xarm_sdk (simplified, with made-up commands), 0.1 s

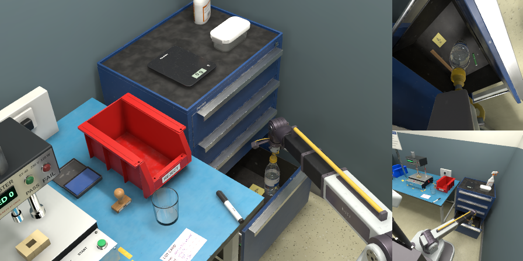R 689 -351 448, 5 -3 -100, -91 40 -6, 0. Camera -80 1001 2086, 48 -54 -69, -77 -64 -4
arm.set_servo_cartesian([688.8, -350.7, 447.8, -176.6, -0.4, -113.9])
arm.set_gripper_position(0)

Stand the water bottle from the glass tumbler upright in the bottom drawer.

arm.set_servo_cartesian([688.8, -350.7, 424.8, -176.5, -0.4, -113.9])
